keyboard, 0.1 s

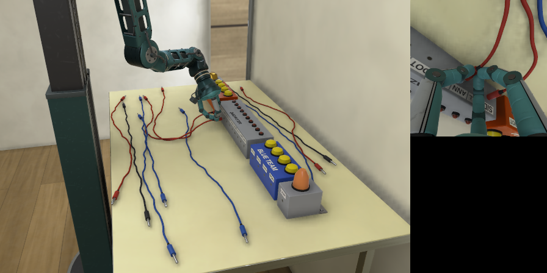R 32 591 1347, 24 97 5, -42 6 90, 3, tips 0 -16 151, 6 3 150, -6 4 151. Base. Camera 1417, 0 45 89, 100 1 0

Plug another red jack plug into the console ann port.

> d4 r1 w2 l1 z20 thumb -1 -2 2 index -4 3 -2 middle 4 1 -4
